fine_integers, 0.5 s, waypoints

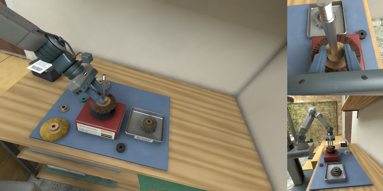R 436 -261 179, -13 -73 -67, -99 17 0, 31. Camera 51 -317 605, 70 -16 -70, -1 -98 22
43635,-26083,17850,15553,-18459,6865,3102

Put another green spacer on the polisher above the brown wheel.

43631,-26064,18168,15551,-18460,6869,5002
